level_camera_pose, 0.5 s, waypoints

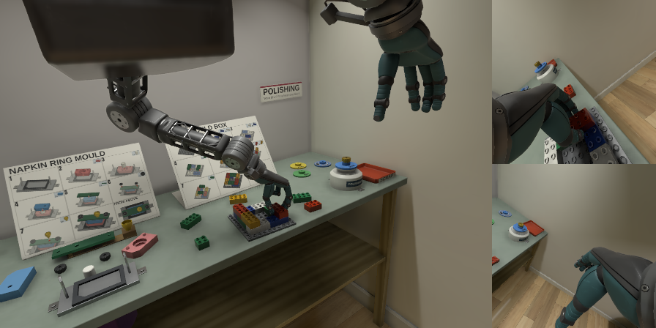R 261 76 452, 0 100 0, 87 0 50, 96, tips 15 -12 123, 21 106 124, 4 106 125, -13 107 122. L 63 386 707, 1 100 0, -91 1 -42, 27, tips 16 -24 124, 23 -66 125, 7 -66 125, -10 -43 56. Base. Camera 430, -3 32 95, 100 9 0
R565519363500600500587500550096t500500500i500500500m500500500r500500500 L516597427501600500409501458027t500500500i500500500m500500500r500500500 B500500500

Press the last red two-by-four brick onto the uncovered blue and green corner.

L516597427500600500410500457047t500508500i500490500m500488500r500501505 B501500500
